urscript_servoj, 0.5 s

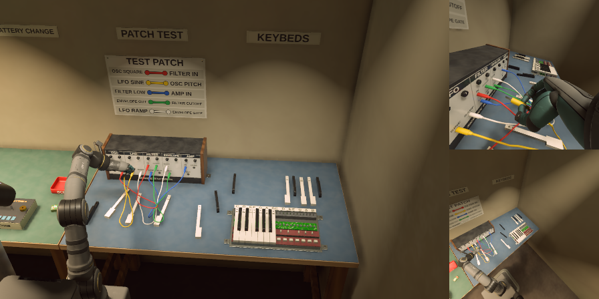R joints -11 13 4 83 -52 80 133, 540 -34 157, 52 -15 -84, -18 -98 6, 0, tips 14 31 91, 15 47 93, 5 38 53. Torso joints 377. Base. Camera -783 -554 1244, 81 7 -58, 9 -100 0
servoj([-0.1919, 0.2227, 0.0658, 1.4411, -0.9018, 1.3942, 2.3224])
rq_move(255)
set_thumb([0.014, 0.031, 0.091])
set_index([0.015, 0.047, 0.093])
set_middle([0.005, 0.038, 0.053])
set_torso([0.377])
set_base([0.000, 0.000, 0.0000])

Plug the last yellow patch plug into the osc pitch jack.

servoj([-0.1541, 0.4129, 0.2239, 1.2686, -0.6400, 1.2046, 2.3690])
set_thumb([0.020, 0.058, 0.067])
set_index([0.023, 0.021, 0.066])
set_middle([0.005, 0.038, 0.052])
set_base([0.000, 0.000, 0.0002])
